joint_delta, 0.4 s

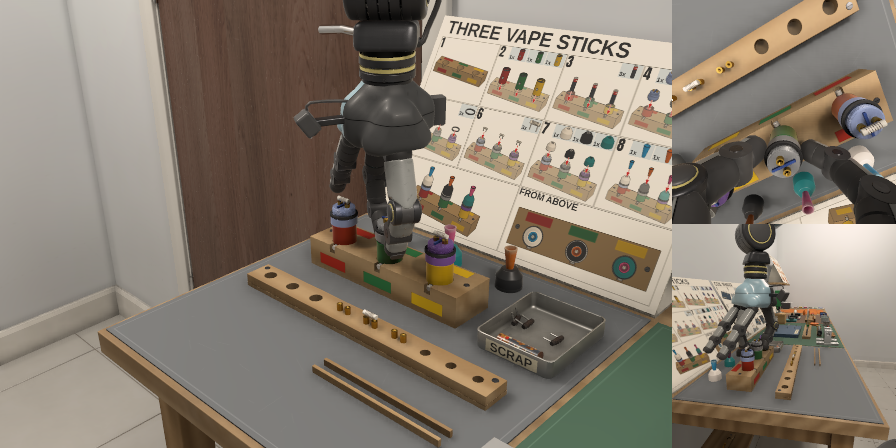R joints 2 41 28 107 -29 39 -23, 669 207 77, 0 0 -100, 42 91 0, 30, tips 0 -28 176, 30 125 157, 0 25 178, -30 125 157. Torso joints 500. Camera 145 -393 448, 54 73 -42, 79 -61 -3

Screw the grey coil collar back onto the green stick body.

R428481404499598479838483t500509497i500486511m500488496r500487510
